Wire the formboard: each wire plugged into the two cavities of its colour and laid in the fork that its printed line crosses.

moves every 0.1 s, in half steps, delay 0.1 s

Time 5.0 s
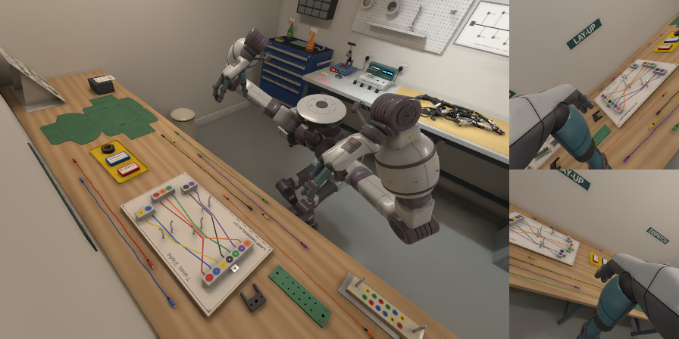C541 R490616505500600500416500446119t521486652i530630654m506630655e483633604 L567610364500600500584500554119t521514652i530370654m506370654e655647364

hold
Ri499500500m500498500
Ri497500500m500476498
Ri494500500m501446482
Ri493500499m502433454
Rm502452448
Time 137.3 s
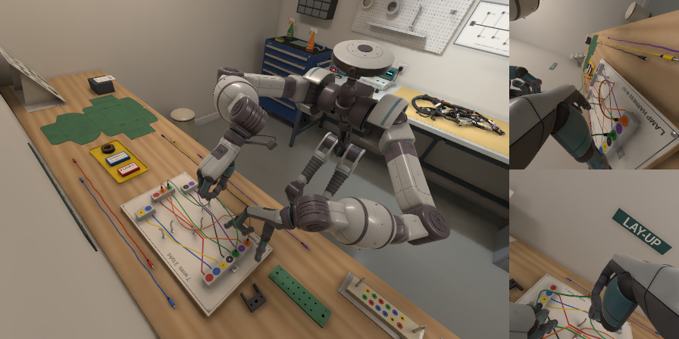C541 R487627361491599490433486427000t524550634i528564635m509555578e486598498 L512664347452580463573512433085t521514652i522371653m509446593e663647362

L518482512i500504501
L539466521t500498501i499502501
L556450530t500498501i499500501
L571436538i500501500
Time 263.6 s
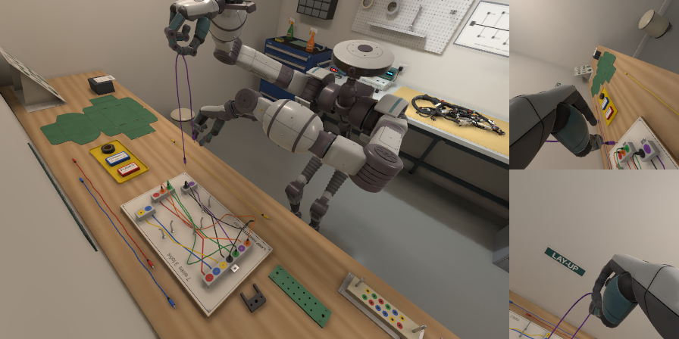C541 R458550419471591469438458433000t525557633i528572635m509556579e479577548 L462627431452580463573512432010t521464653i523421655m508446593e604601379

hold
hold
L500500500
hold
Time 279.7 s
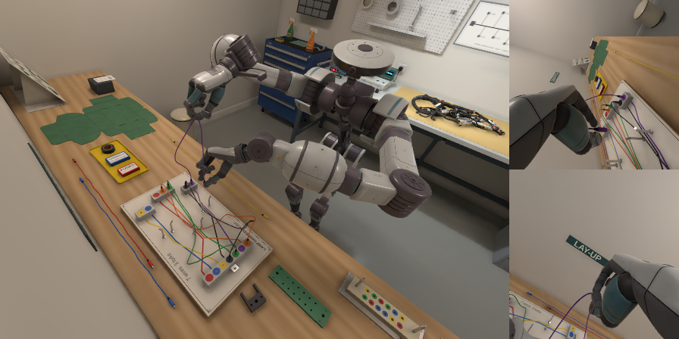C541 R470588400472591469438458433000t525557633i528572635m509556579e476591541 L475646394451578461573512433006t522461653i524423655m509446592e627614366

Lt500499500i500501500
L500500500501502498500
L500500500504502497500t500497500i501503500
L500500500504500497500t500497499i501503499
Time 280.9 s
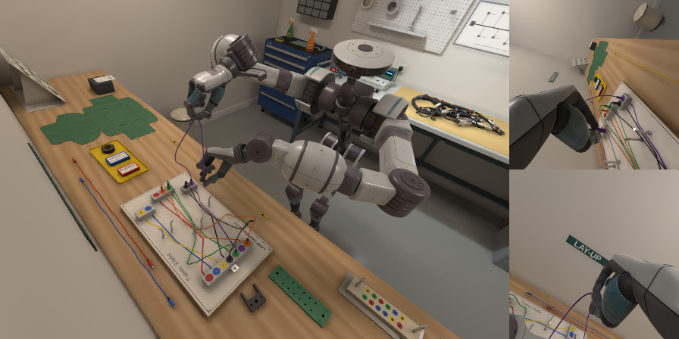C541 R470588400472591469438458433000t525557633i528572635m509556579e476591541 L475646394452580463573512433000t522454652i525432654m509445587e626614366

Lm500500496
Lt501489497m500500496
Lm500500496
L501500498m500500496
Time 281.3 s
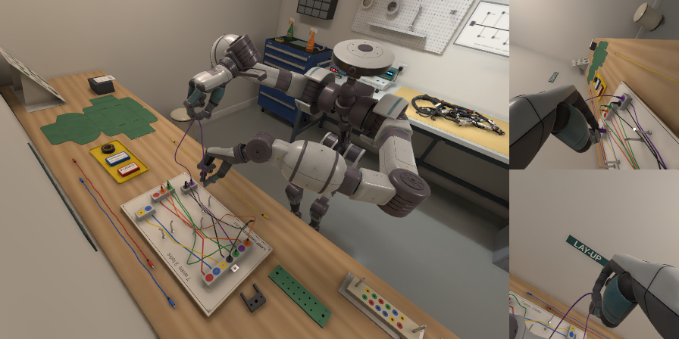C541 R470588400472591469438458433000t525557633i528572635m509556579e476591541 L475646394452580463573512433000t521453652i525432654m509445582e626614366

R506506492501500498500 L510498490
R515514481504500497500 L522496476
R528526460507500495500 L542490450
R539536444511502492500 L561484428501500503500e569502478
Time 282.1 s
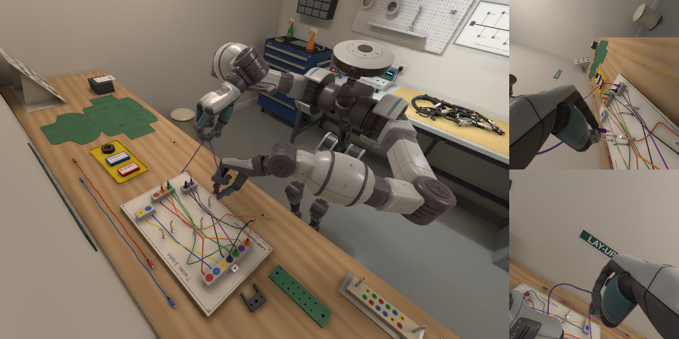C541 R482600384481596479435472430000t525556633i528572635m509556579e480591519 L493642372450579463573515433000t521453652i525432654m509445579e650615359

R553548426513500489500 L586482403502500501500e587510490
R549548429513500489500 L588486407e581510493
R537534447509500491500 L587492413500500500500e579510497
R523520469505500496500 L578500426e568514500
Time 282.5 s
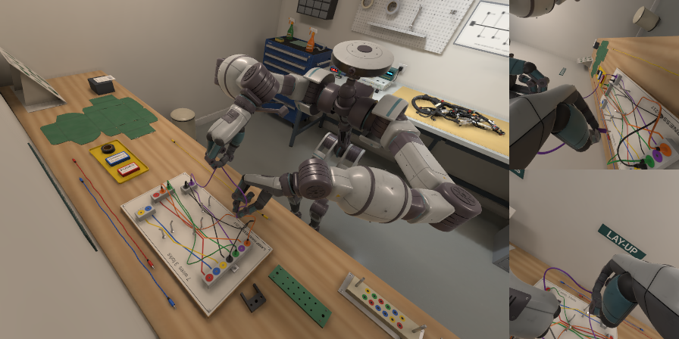C541 R493610370489599489433484428000t525556633i528572635m509556579e486591502 L511638353450579464572516433000t521453652i525432654m509445579e668617358

R507508490501500498500 L553530451e549522501
R500504500 L524552476e524526502
R496522503 L506576494e511528501
R496544500 L499576497e508530502
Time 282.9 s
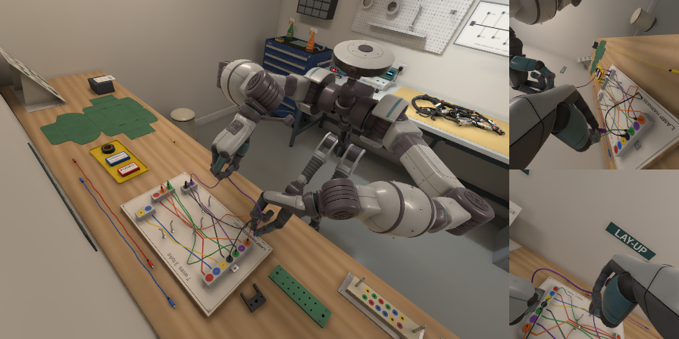C541 R495612368491599490432486428000t525556633i528572635m509556579e486592500 L521645344450579464572516433000t521453652i525432654m509445579e675623358

R499558497 L498578499e504530502
R501554498 L497572501e505528503
R502544501 L491556509
R499528502 L483538518
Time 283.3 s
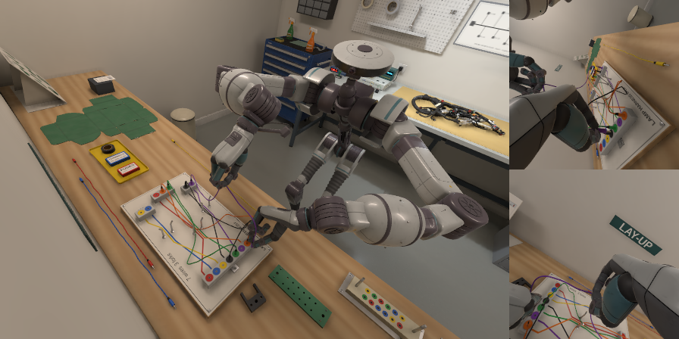C541 R495623367491599490432486428000t525556633i528572635m509556579e485598501 L521661343450579464572515433000t521453652i525432654m509445579e675628358

R499518502 L475520525
R499510502 L473512524
R500506500 L474508523
R500504500 L481506519
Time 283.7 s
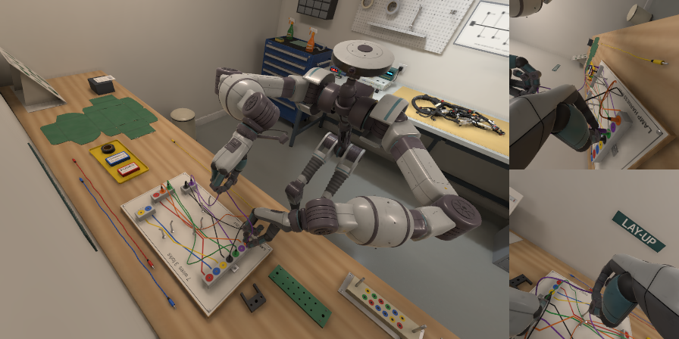C541 R495626368491599490432486428000t525556633i528572635m509556579e484599502 L516665348450579464572515433000t521453652i525432654m509445579e671630358

L490504510
hold
hold
hold
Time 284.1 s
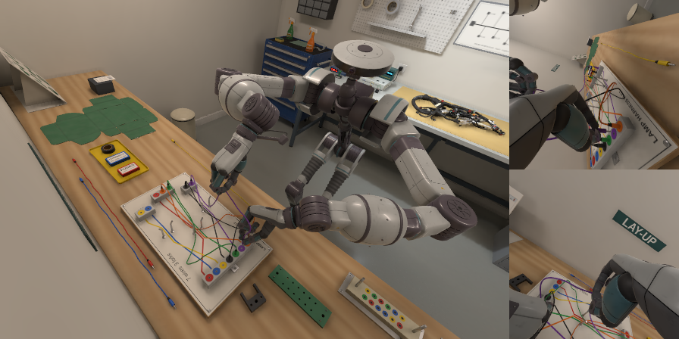C541 R495627367491599490432486428000t525556633i528572635m509556579e484599502 L514666350450579464572515433000t521453652i525432654m509445579e670630358

hold
L505504498
L509508496
L506508497
L499506497
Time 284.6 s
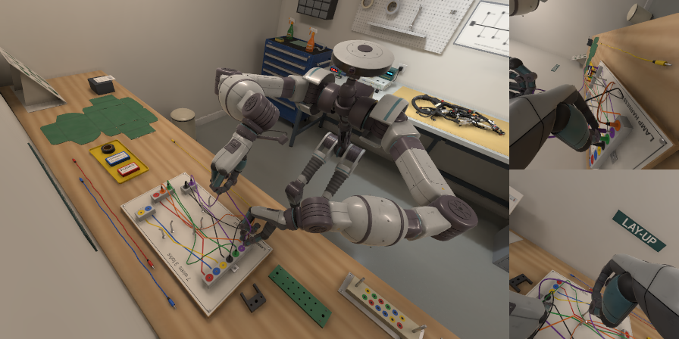C541 R495627367491599490432486428000t525556633i528572635m509556579e484599502 L515667350450579464572515433000t521453652i525432654m509445579e671631358

L492506498
L492506498
L492504498
L494504499
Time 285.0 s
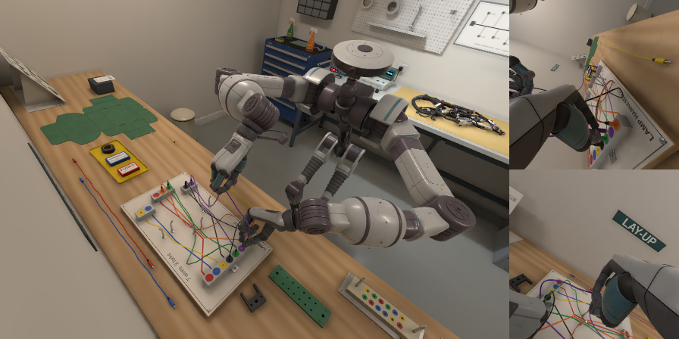C541 R495627368491599490432486428000t525556633i528572635m509556579e484599502 L513668349450579464572515433000t521453652i525432654m509445579e669631359

L497504501
L502506501
L504504502
L505504503e507494499
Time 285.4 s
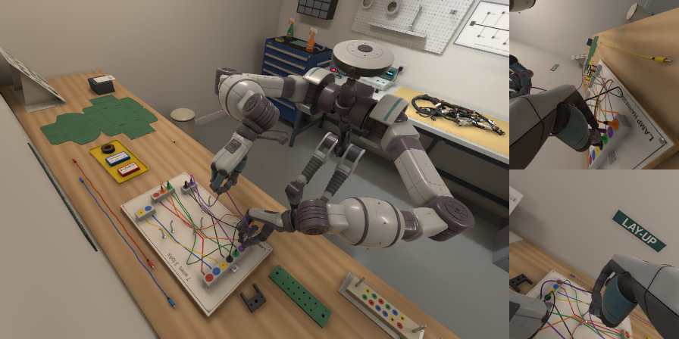C541 R495627367491599490432486428000t525556633i528572635m509556579e484599502 L513669349450579464572515433000t521453652i525432654m509445579e669632359

hold
hold
L500500500
hold
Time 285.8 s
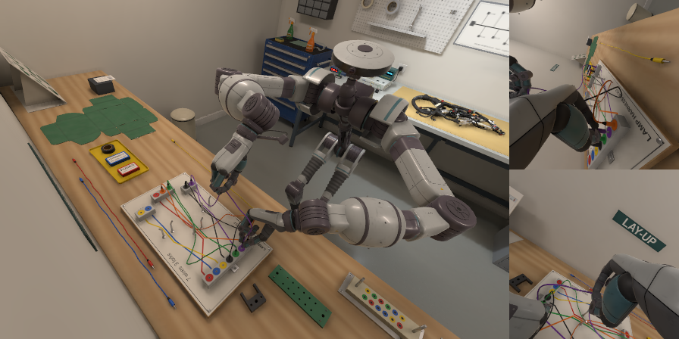C541 R495627368491599490432486428000t525556633i528572635m509556579e484599502 L514669350450579464572515433000t521453652i525432654m509445579e670631358

hold
L501504498502500501500t502488496i502512496m500499500
L501510498503500504500
L502514496503500504500
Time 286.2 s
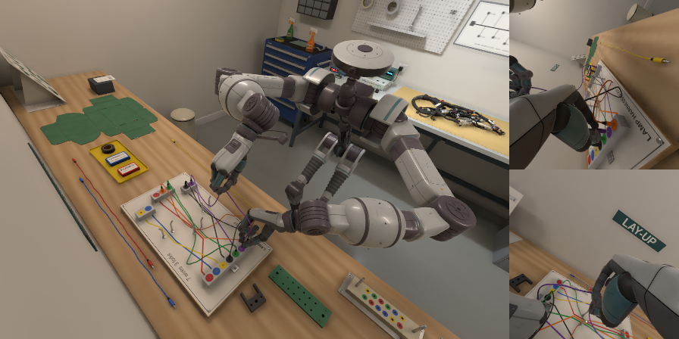C541 R495627368491599490432486428000t525556633i528572635m509556579e484599502 L514670349449578465572517433000t521453652i525432654m509445579e670632359

R501502498 L502516496504500502500
L502518496504500502500
L500520496504500502500
L502522496504500502500
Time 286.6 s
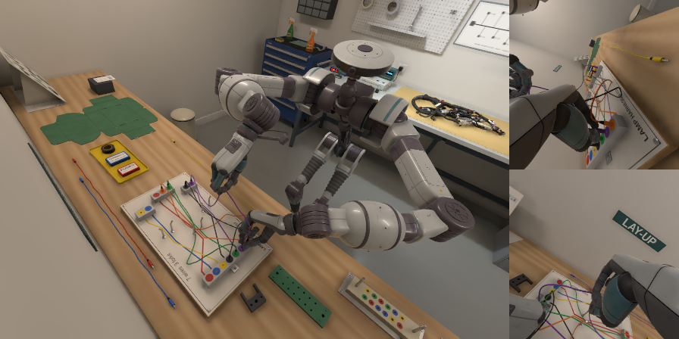C541 R495627368491599490432486428000t525556633i528572635m509556579e484599502 L514671349447578466572520433000t520452652i525431654m509444579e671634359

L502524496504500502500
hold
hold
L500520496
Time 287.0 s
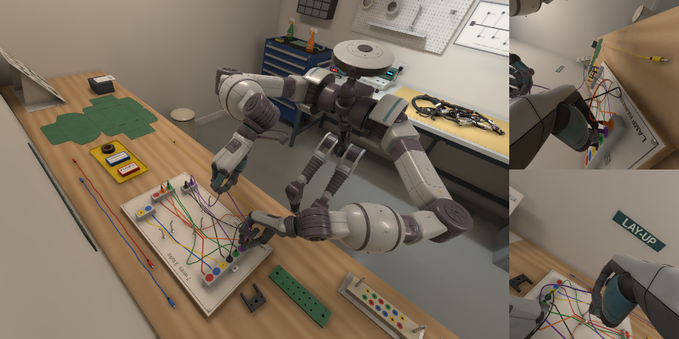C541 R495627368491599490432486428000t525556633i528572635m509556579e484599502 L514672349446577467571522433000t519452651i525431654m509444579e672636359

hold
hold
hold
hold
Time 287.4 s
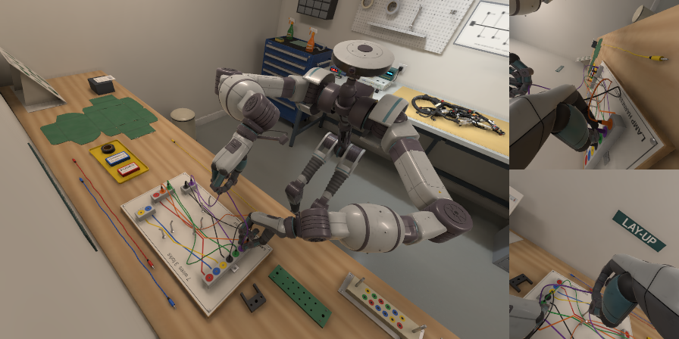C541 R495627368491599490432486428000t525556633i528572635m509556579e484599502 L514673349446577467571522433000t519452651i525431654m509444579e671636359

L503518495502500501500
L504522493504500502500
hold
hold
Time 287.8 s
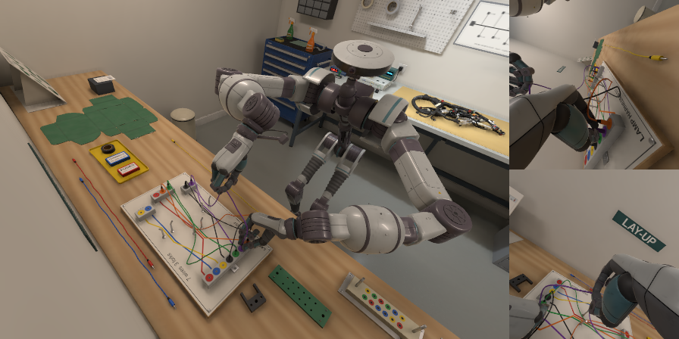C541 R495627368491599490432486428000t525556633i528572635m509556579e484599502 L514673349444577469571524434000t519451651i525430654m509444579e672638360

hold
L500524496501500498500
L498530495
L498530495501500498500
hold
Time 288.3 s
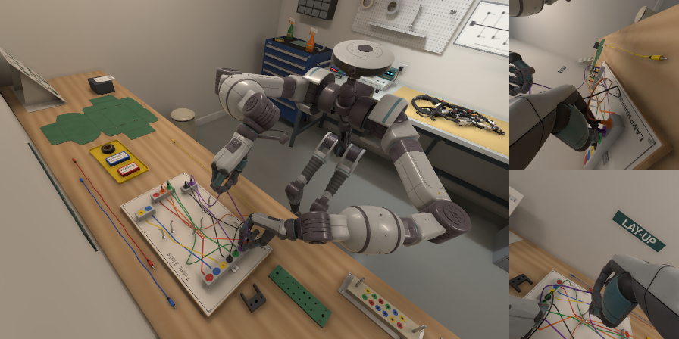C541 R495626368491599490432486428000t525556633i528572635m509556579e484599502 L514673349444576469571525434000t519450651i525430654m509444579e672638360

hold
L500514496
L500500496
R497502496 L498500495e501488498
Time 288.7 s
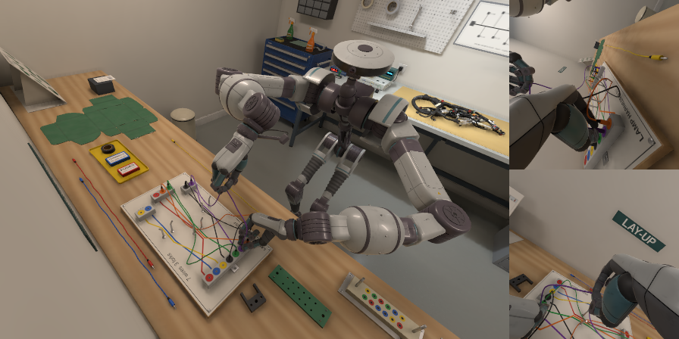C541 R495627368491599490432486428000t525556633i528572635m509556579e484599502 L514673349444577469571525434000t519450651i525430654m509444579e672638360

L500502496
L502506496
L502512496
L502516496
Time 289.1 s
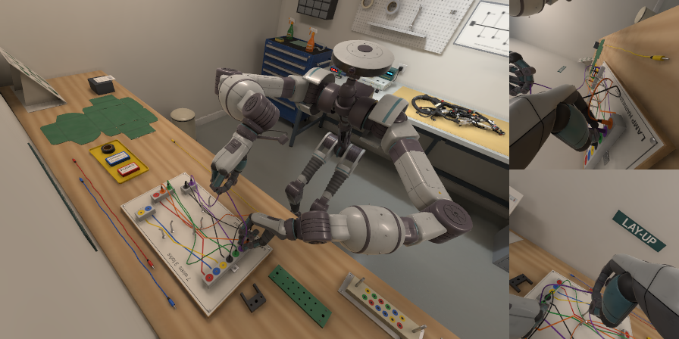C541 R495626368491599490432486428000t525556633i528572635m509556579e484599502 L514673349444577469571525434000t520451651i525430654m509444579e672637359

L502520496
L500524496
L500528496
hold
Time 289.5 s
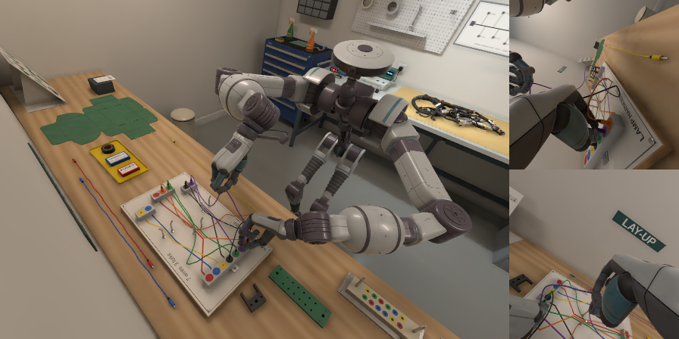C541 R495626368491599490432486428000t525556633i528572635m509556579e484599502 L514673349444577469571525434000t519451651i525430654m509444579e672638360

hold
hold
L500514496
L500502496
L500502496
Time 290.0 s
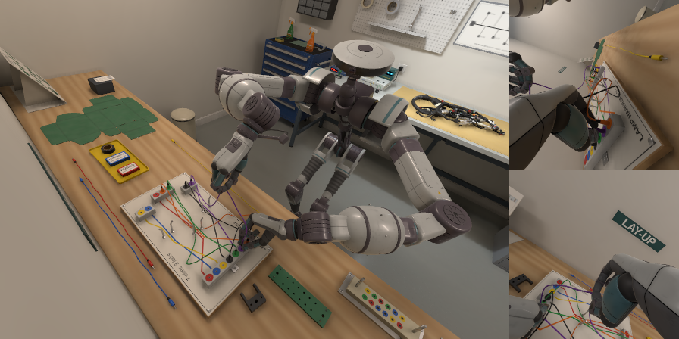C541 R495627368491599490432486428000t525556633i528572635m509556579e484599502 L514673349444577469571525434000t519450651i525430654m509444579e672638360

hold
L502508496
L502514496
L502518496
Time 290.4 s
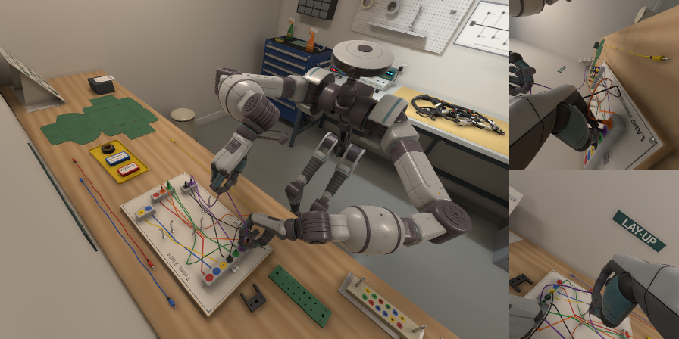C541 R495626368491599490432486428000t525556633i528572635m509556579e484599502 L514673349444577469571525434000t520451651i525430654m509444579e672638360

L502522496
L502526496
L502530496
hold
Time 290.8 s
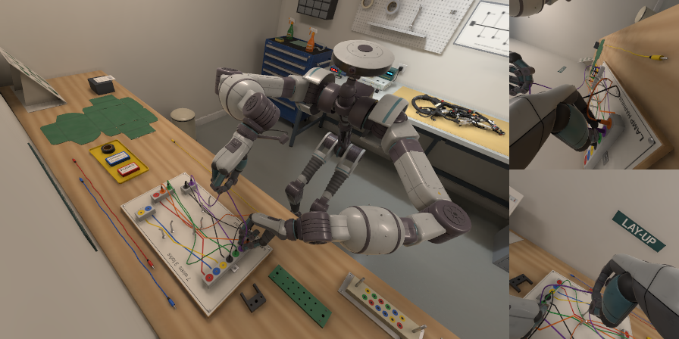C541 R495626368491599490432486428000t525556633i528572635m509556579e484599502 L514673349444576469571525434000t519450651i525429654m509444579e672639360

hold
hold
L500520496t504492498i502513495m500500501
L502512496t504501500i501505498m500500502
L501504498t503510502i499495500m500500507e501490498
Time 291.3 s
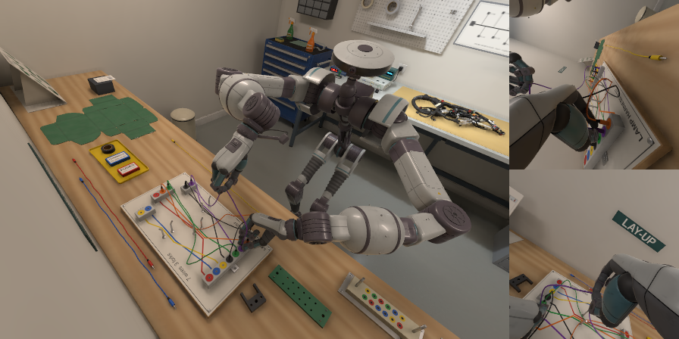C541 R495626368491599490432486428000t525556633i528572635m509556579e484599502 L514673349444577469571525434000t518450651i524429654m509444579e672638360

L501498498t503513502i499492500m500501508e501488498
L503492499t502513502i499492500e501490498
L502484501t500506501m500500503e501490498
L503478506499500493500i500498501m500500503
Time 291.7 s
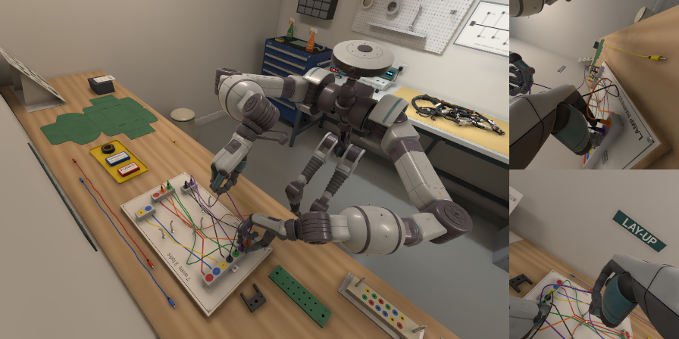C541 R495627367491599490432486428000t525556633i528572635m509556579e484599501 L515672349445577469571524434010t521463653i523421654m509445587e673636359

L508472511497500485500
L511462517495502475500i500501500m500500503
L514456521495502470500m500500503
L511458517497502476500
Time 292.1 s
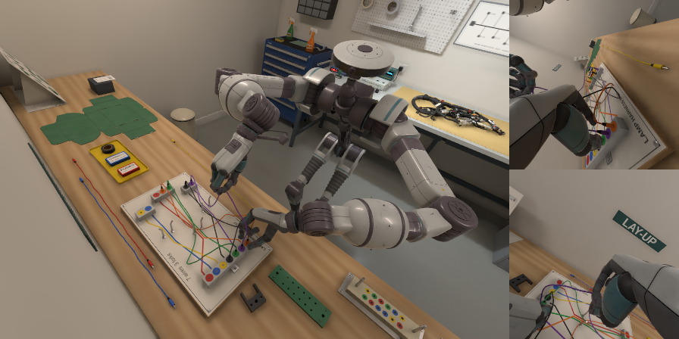C541 R495627367491599490432486428000t525556633i528572635m509556579e484599502 L517666351454583468573514433011t521464653i523420655m509445591e669627358

L510474512498502483500
L504488505498500490500
hold
hold
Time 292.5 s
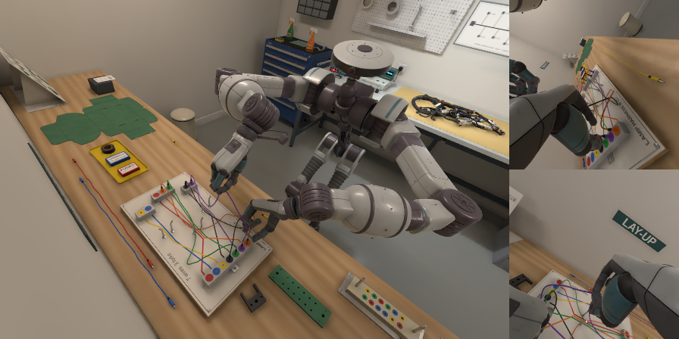C541 R495627367491599490432486428000t525556633i528572635m509556579e484599502 L519661353463586466574505432010t521464653i523421655m509445592e667623358

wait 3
Lt500501500i499497501
Lt500511502i499485503
Lt500529503i498468502
Lt500541500i499462499
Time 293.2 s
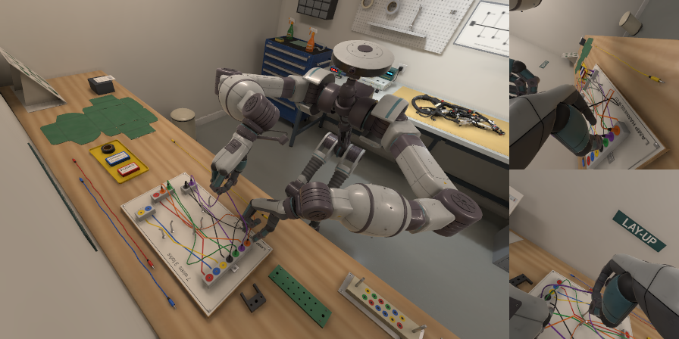C541 R495627367491599490432486428000t525556633i528572635m509556579e484599502 L519661353463587466574505433021t521470655i522411657m509445592e667623358

Lt501538496i500466495
hold
hold
Lt500504499
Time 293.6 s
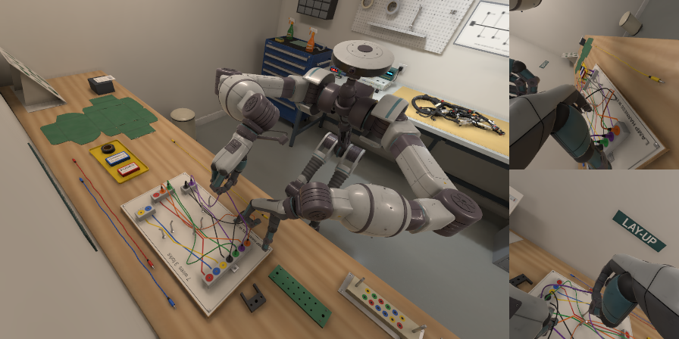C541 R495627367491599490432486428000t525556633i528572635m509556579e484599502 L519661353463587466574505433081t522511652i522375654m509445592e667623358

hold
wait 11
L500502500t500494501i499501500
Lt500490502i499505501
L498504499t500488501i500507500
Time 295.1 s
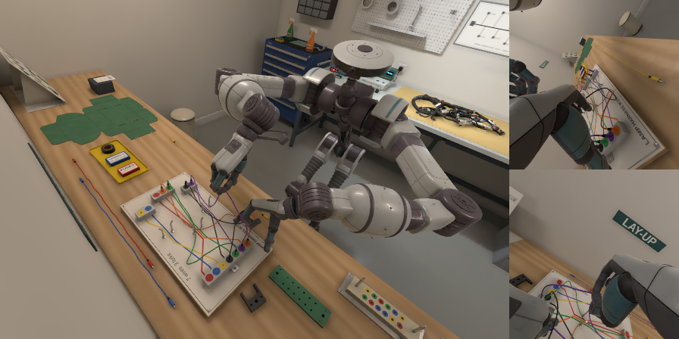C541 R495627367491599490432486428000t525556633i528572635m509556579e484599502 L519662353463587466574505432079t522510652i522377655m509445592e667623358

Lt500489500i500507499
L498504499t500489500i500506499
L498502499t500489500i500507499
L498502499t500490499i500509500
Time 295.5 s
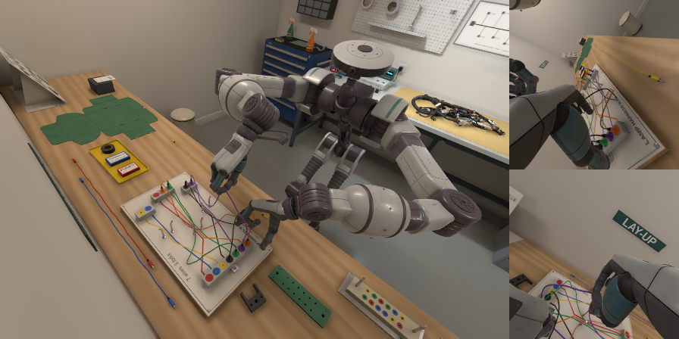C541 R495627367491599490432486428000t525556633i528572635m509556579e484599502 L518662353463587466574505432060t522496653i521387655m509445592e666623358

L498502499t500490494i500510496
L498504499t502489486i501510490
L496504498t502490482i502510485
Li503509485
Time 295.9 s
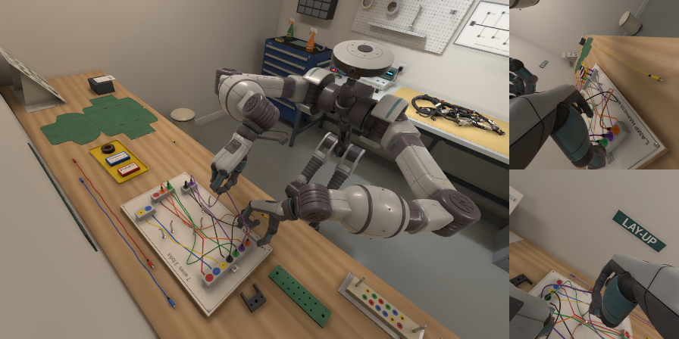C541 R495627367491599490432486428000t525556633i528572635m509556579e484599502 L518663353463587466574505432037t523481644i522401648m509445592e666624358

L498502499t500494493i502509491
L498502499t500492498i501509496
L499502497t500490499i501510499
L498502499i501506499e500494500
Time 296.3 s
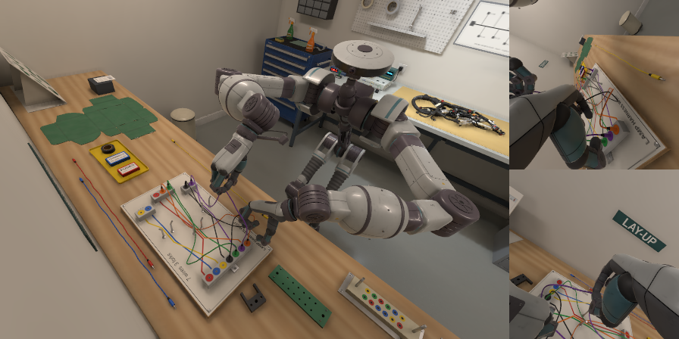C541 R495627367491599490432486428000t525556633i528572635m509556579e484599502 L517663352463587466574505433023t524472634i525413636m509445592e666624358

L498504499t501495500i501505500
Lt501500500i500503500
L498504499t501500500
Lt500499500i500501500
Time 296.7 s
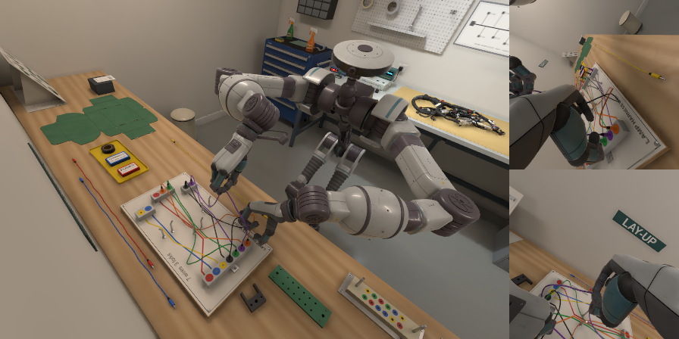C541 R495627367491599490432486428000t525556633i528572635m509556579e484599502 L517664352463587466574505433014t525467634i526420635m509445592e665623358

L496504498t499500500
L497506496t500497498i501505498m500500499
L496508495t500499500i500501500m500500501
L492510494t500498499i500502499m500501500
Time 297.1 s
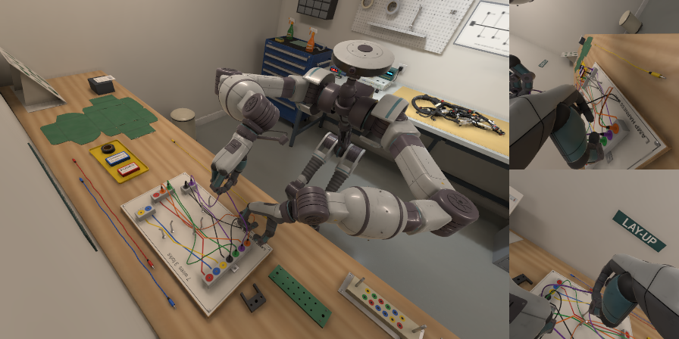C541 R495627367491599490432486428000t525556633i528572635m509556579e484599502 L517665352463587466574505433011t524465633i526422634m509445592e665624358

L489514492t500499501i500497501m500500501
L489518492
L489518492i500498501
L489518492
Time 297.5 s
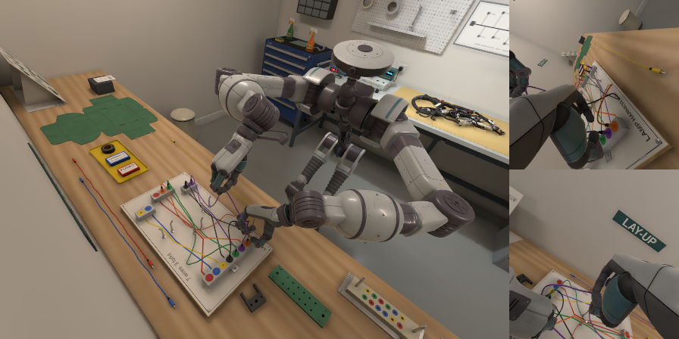C541 R495627367491599490432486428000t525556633i528572635m509556579e484599502 L514668350463587466574505432011t524464633i526420635m509445593e662626358

L488518489
L489516492
L490514493
L494510494
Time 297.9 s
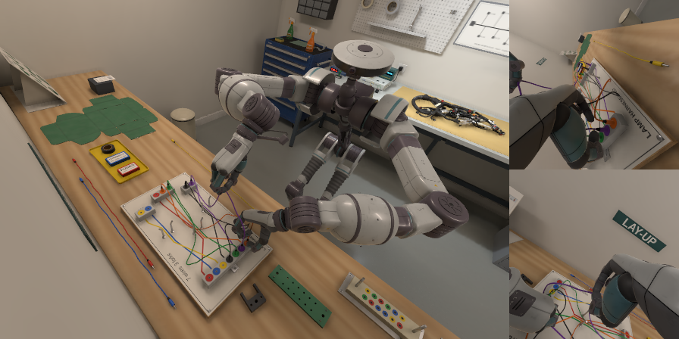C541 R495627367491599490432486428000t525556633i528572635m509556579e484599502 L512671348463587466574505432011t524464634i526420636m509445593e660628359

L496508495
L496504498
hold
hold
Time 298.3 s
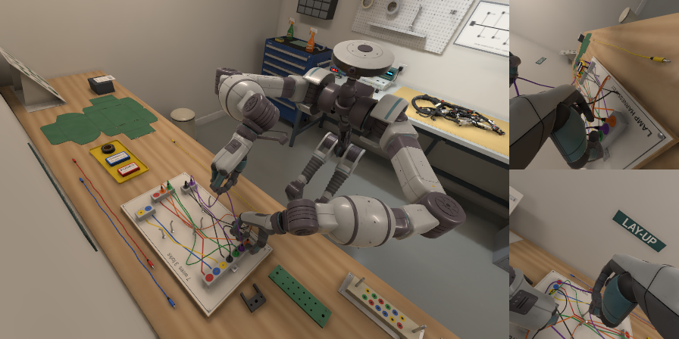C541 R495627367491599490432486428000t525556633i528572635m509556579e484599502 L511673348463587466574505432011t524464634i526420636m509445593e659628359

Lt500496500i500504500
Lt500495500i500505500
Lt500495500i501505500
Li501505500
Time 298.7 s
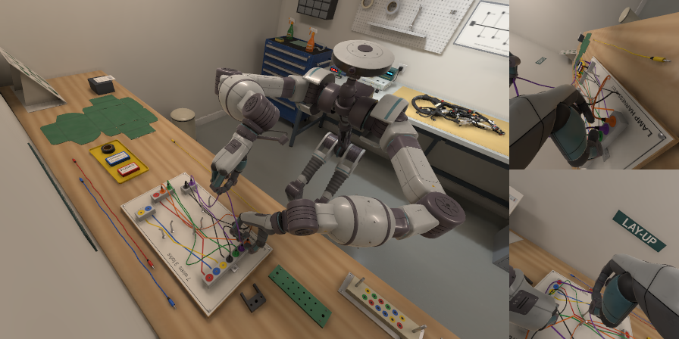C541 R495627367491599490432486428000t525556633i528572635m509556579e484599502 L511673348463587466574505432004t524459634i527425636m509445593e659628359

Lt500498500i501505500
Lt499498500i500505500
Lt499497500i500505500
Lt500496500i500505500
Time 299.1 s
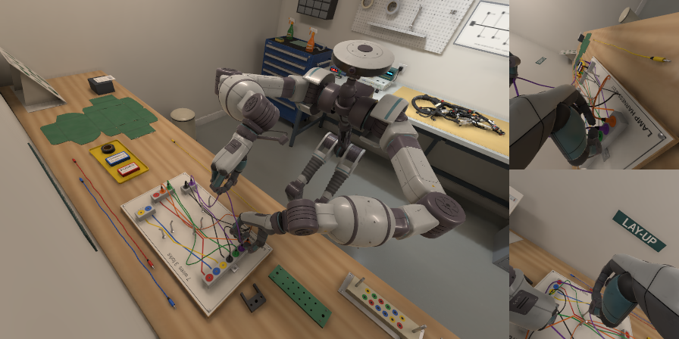C541 R495627367491599490432486428000t525556633i528572635m509556579e484599502 L511673348463587466574505432000t524457634i527431636m509445593e659628359

Lt501495500i501505500
Lt501495499i501505499
Lt500495499i500502499
Lt500495499i500501499
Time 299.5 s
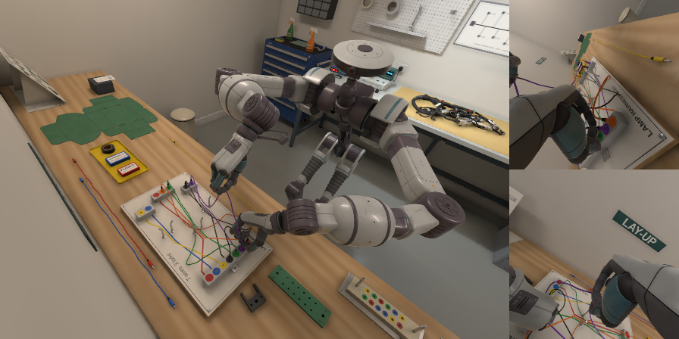C541 R495627367491599490432486428000t525556633i528572635m509556579e484599502 L511673348463587466574505432000t524452634i528434636m509445593e659628359

Lt500495499
Lt501497498i501505498m500500499
Lt501491494i502511494m500501496
L500504500t502490494i503512493
L501508498m500500496
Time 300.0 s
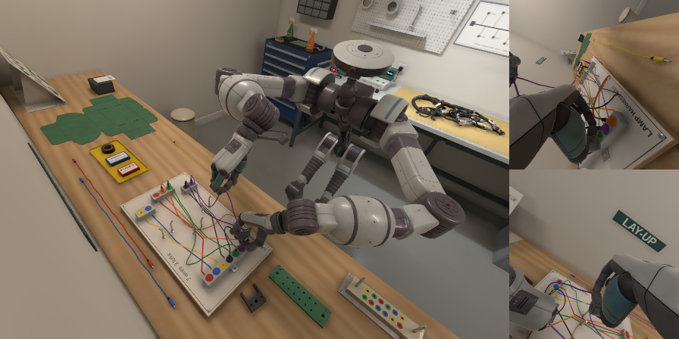C541 R495627367491599490432486428000t525556633i528572635m509556579e484599502 L511673348463587466574505432000t524452634i529434636m509446590e659628359

L503514499t502487493i502513492m500500496e504502500
L503520499t502485492i498514491m500500496e504502500
L502522496t504483490i500517489m500500496e500504500
L500526496t505481489i504519487m500500496
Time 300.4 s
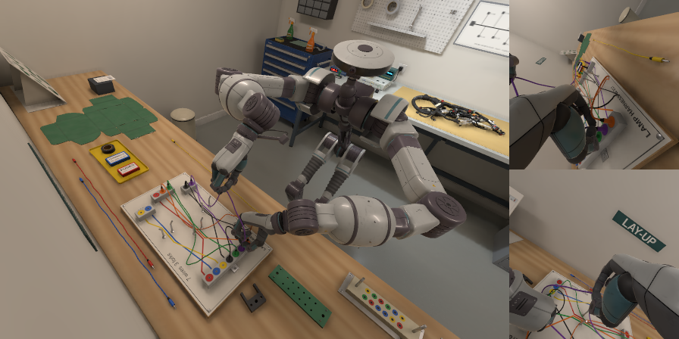C541 R495626368491599490432486428000t525556633i528572635m509556579e484599502 L511673348463586466574505432000t522452633i527433636m509446585e659628359

L501530494t506479488i505521486m500500496
L501536494t506478486i505523484m500500496
L501540494m500500497
L502546492m500499497
